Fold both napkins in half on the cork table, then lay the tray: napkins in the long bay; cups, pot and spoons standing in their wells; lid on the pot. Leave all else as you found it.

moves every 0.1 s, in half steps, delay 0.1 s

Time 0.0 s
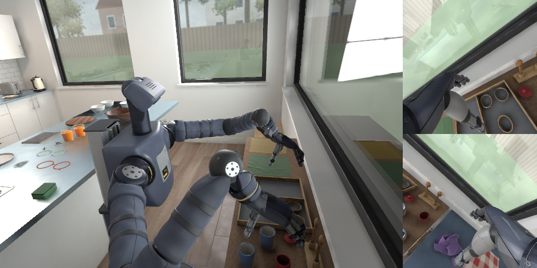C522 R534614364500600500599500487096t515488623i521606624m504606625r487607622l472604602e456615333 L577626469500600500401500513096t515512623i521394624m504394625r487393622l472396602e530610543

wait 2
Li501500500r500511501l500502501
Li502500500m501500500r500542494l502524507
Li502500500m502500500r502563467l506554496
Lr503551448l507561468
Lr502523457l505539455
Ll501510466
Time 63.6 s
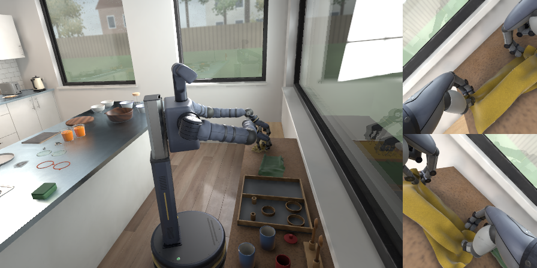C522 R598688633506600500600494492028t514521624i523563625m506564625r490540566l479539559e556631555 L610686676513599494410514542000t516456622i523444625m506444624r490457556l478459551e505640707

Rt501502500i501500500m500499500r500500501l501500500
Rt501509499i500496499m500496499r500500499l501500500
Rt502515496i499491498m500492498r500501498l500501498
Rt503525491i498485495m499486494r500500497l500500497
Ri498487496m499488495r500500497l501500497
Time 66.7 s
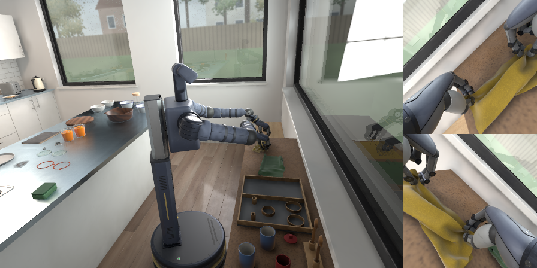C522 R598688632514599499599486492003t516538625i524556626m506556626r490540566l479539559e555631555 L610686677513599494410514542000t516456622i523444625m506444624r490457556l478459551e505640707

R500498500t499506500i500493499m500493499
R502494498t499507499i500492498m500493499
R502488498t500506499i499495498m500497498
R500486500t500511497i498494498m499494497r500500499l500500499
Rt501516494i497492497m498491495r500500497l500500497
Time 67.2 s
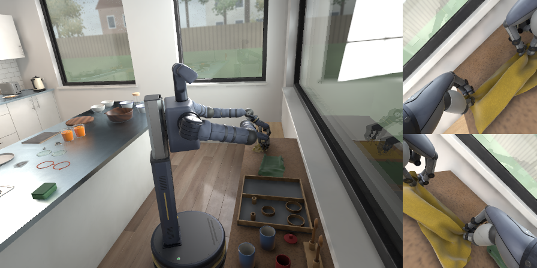C522 R598686632514599499599486492000t515538626i525550626m507553627r490540566l479539559e556631555 L610686676513599494410514542000t516456622i523444625m506444624r490457556l478459551e505640707

Rt502518493i497492497m498490495l501500497
R500498500t502518494m499490495r500500497
Rr500500497l501501498
Rl501501498
Rr500500497l500500498
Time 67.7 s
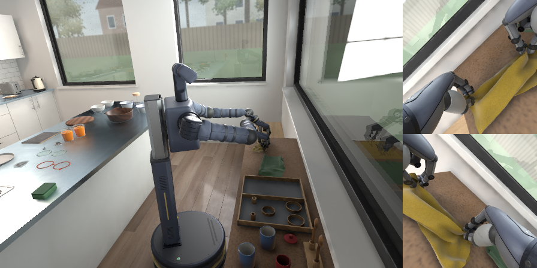C522 R598686632514599499599486492000t514538626i524550626m506552627r490540562l479540556e556630555 L610686677513599494410514542000t516456622i523444625m506444624r490457556l478459551e505640707

Rr500500497l500500498
Rl500500498
Rr500501497l500501498
R500494498l500501498 L500492500
R498476498 L498474500
R496460499r500501499l500501499 L496458503
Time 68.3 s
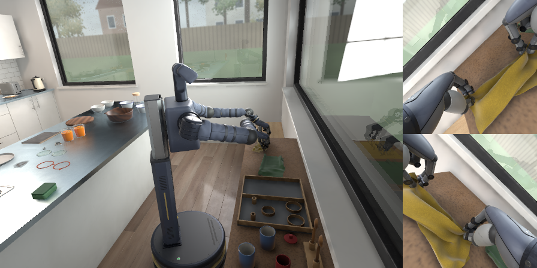C522 R598685632514599499599486491000t514538626i524550626m507552627r490541557l478541552e556630555 L610685677513599494410514542000t516456622i523444625m506444624r490457556l478459551e505640707

R496450499 L496448503
R498448498r499502499e510468498 L496446503
R498450500 L498448502
R498462498 L498460502
R498480498 L498480500
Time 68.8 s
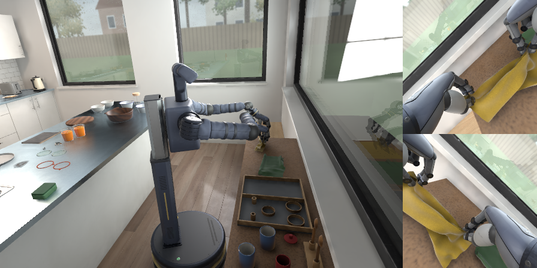C522 R597671632514599499599486492000t514538626i524550626m507552627r490543556l478542551e558624554 L609672677513599494410514542000t516456622i523444625m506444624r490457556l478459551e505635709

L500494500
hold
hold
hold
hold
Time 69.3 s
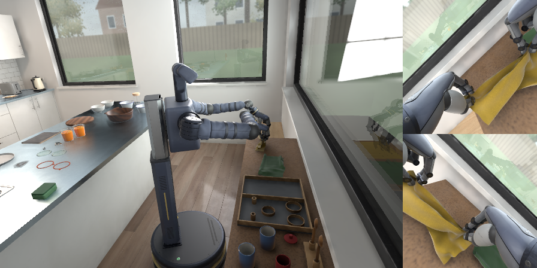C522 R597670632514599499599486492000t514538626i524550626m507552627r490543556l478542551e558623553 L609670677513599494410514542000t516456622i523443625m506444624r490457556l478459551e505634710

hold
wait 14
R504474497 L502474498
R506446497 L506446497
R508426497 L509426494
R509420494e509440494 L511418494
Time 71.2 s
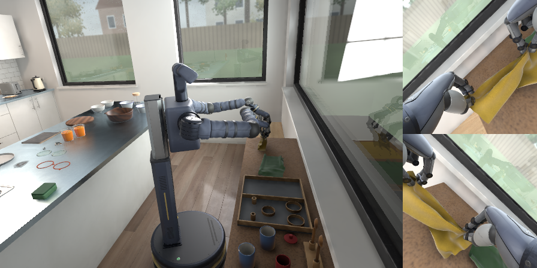C522 R598663632514599499599486491000t514538626i524550626m507552627r490543556l478542551e559620553 L610663677513599494410514542000t516456622i523443625m506444624r490457556l478459551e507632710

R517416493e509424492 L517416493
R523418490 L523418490
R529422489 L529422489
R534426486 L534426486
R534434486 L534434486
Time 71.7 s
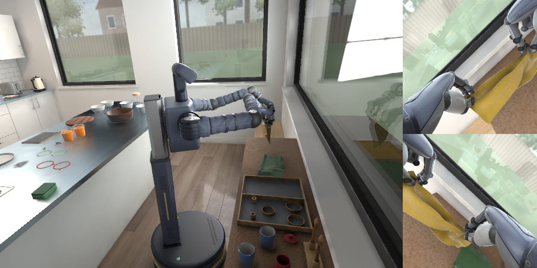C522 R604641629514599499599486492000t514538626i524550626m507552627r490543556l478542551e561605552 L616641675513599494410514542000t516456622i523443625m506444624r490457556l478459551e515623706

R529446489 L529444489
R517468493 L515468495
L504490499
hold
hold
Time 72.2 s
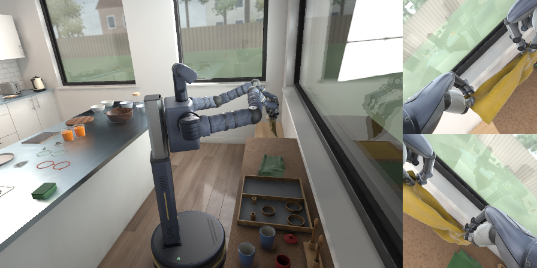C522 R609631627514599499599486492000t514538626i524550626m507552627r490543556l478542551e561600551 L621631673512599494410514542000t516456622i523443625m506444624r490457556l478459551e522617701

hold
hold
hold
hold
hold
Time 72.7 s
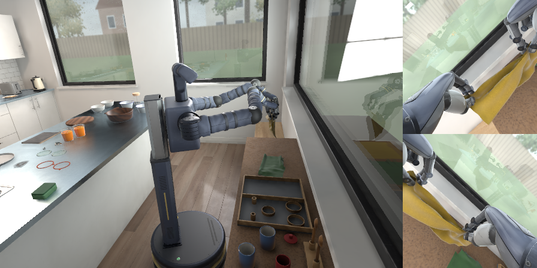C522 R609631627514599499599486492000t514538626i524550626m507552627r490543556l478542551e561600551 L621631673513599494410514542000t516456622i523443625m506444624r490457556l478459551e522617701

hold
hold
hold
hold
hold
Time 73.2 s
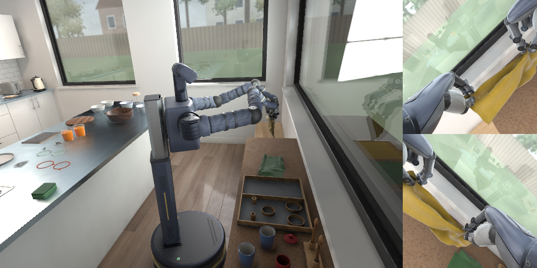C522 R609631627514599499599486492000t514538626i524550626m507552627r490543556l478542551e561600551 L621631673513599494410514542000t516456622i523443625m506444624r490457556l478459551e522617701

hold
hold
hold
hold
hold
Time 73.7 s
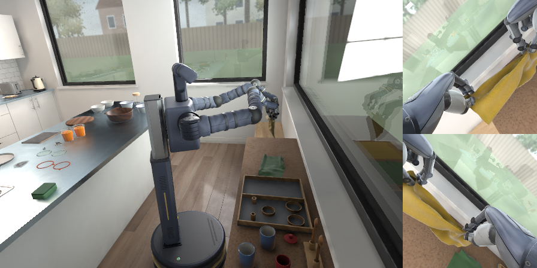C522 R609631627514599499599486492000t514538626i524550626m507552627r490543556l478542551e561600551 L621631673513599494410514542000t516456622i523443625m506444624r490457556l478459551e522617701

hold
hold
hold
hold
hold
hold
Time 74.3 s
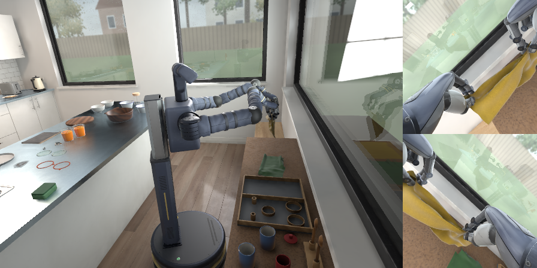C522 R609631627514599499599486492000t514538626i524550626m507552627r490543556l478542551e561600551 L621631673513599494410514542000t516456622i523443625m506444624r490457556l478459551e522617701

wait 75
R502498489499500492500 L502498489497500492500
R502498477497500484500e506494473 L504498477494500487500e488510510
R504498465498500478500e507494458 L505498467491500481500
R505496459498500474500 L505498461490500475500
R507498456497500472500 L507498458487500474500
